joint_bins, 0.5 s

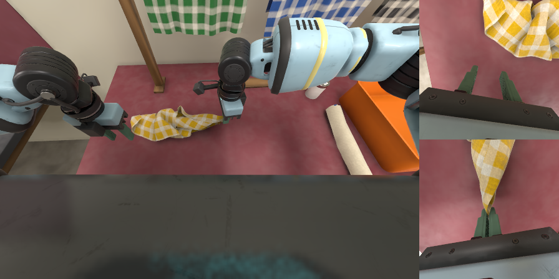R joints 123 22 -103 103 92 -78 -19, 466 -55 874, 0 0 -100, 99 16 0, 3. L joints 112 65 -85 132 -92 91 -113, 383 267 904, 0 -1 -100, 0 -100 1, 46. Torso joints 392. Base. Head 0 63. Camera 182 -1 1275, 45 0 -89, 0 -100 0

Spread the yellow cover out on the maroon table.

128 133 128 132 127 128 129 7 128 128 128 128 128 128 128 106 128 128 128 128 128 128
